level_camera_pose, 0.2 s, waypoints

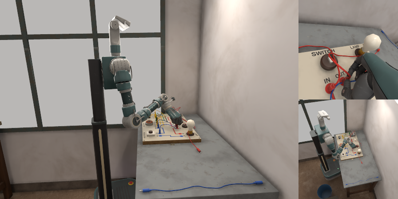R 198 473 1211, 11 99 11, 68 0 -73, 1, tips 18 34 107, 19 56 108, 7 44 64, -10 41 57, -22 41 52. Base. Camera 1323, 0 22 98, 100 2 0
R549618553511599511568500427001t500500500i500500500m500500500r500500500l500500500 B500500500

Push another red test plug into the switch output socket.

R549621552510599510568500427000t503525483i506478484m500501499r499501499l500501499
